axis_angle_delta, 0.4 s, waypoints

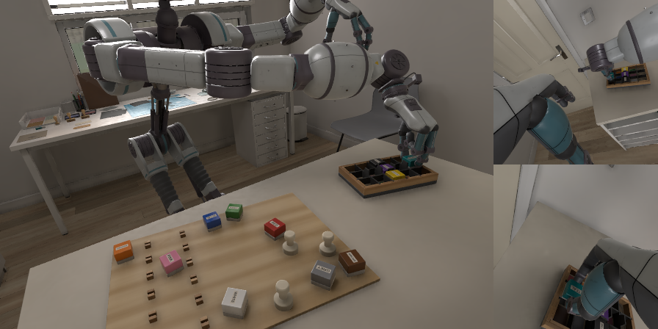R 888 230 56, 2 -1 -100, 83 -55 2, 16, tips 21 32 153, 23 81 155, 9 54 81. L 564 423 324, 0 0 -100, -100 0 0, 119, tips 22 14 152, 30 -130 154, 6 -130 154. Camera 1090 -558 425, -67 59 -44, 70 71 -10

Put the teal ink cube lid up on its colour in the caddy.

right position: 0.0 0.0 -0.5; gripper: 0.1; thumb: 0.1 0.8 -0.2; index: 0.1 -0.8 -0.2; middle: 0.0 0.0 0.0
left position: 0.0 0.0 0.0
